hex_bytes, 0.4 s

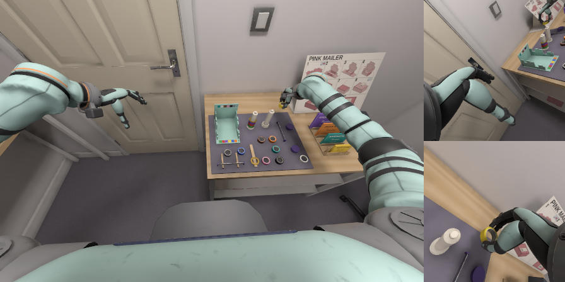R 358 495 533, 0 100 0, 12 0 99, 31, tips 13 18 104, 20 61 105, 6 62 105. L -243 335 317, 19 98 4, -30 10 -95, 81, tips 13 10 103, 18 -89 104, 3 -90 105. Base. Camera 1433, 0 84 53, 100 0 0

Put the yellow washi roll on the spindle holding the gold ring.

AC05E070E7F78117E9CDE80B8198088087EE8098017ED806800800800800800800000800800800800800800800800800800800800
